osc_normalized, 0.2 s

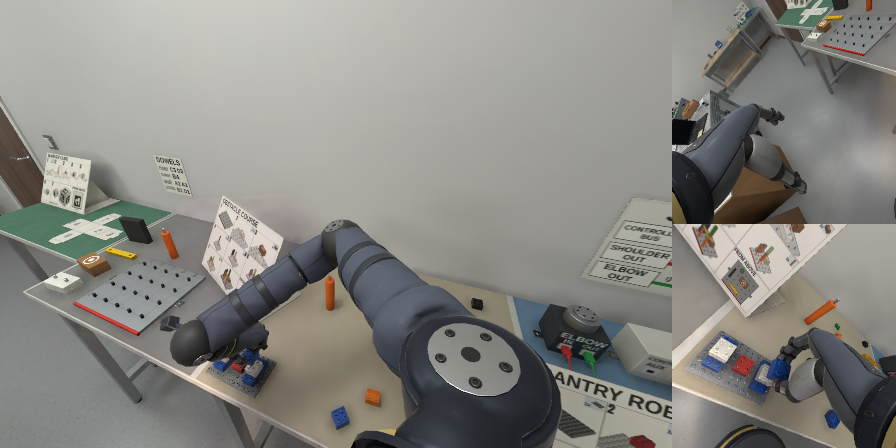R 484 -258 98, 0 0 -100, 19 -98 0, 25, tips 13 26 124, 23 66 125, 8 67 126, -10 43 56, -22 42 51. L 471 287 398, 0 0 -100, -100 0 0, 96, tips 15 12 123, 23 -106 124, 6 -106 125, -10 -40 67, -21 -39 60. Base. Head -56 31. Camera 101 -74 691, 48 -71 -52, -82 -57 0

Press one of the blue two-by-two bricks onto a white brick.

[0.001, 0.002, -0.014, 0.000, 0.000, -0.007, 0.78, 0.000, 0.000, 0.000, 0.000, 0.000, 0.000, 0.000, 0.000, 0.000, 0.000, 0.000, 0.000, 0.000, 0.000, 0.000, 0.000, 0.000, 0.000, 0.000, 0.000, 0.000, -1.00, 0.000, 0.000, 0.000, 0.000, 0.000, 0.000, 0.000, 0.000, 0.000, 0.000, 0.000, 0.000, 0.000, 0.000, 0.000, 0.000, 0.000, 0.000, 0.000, 0.000]
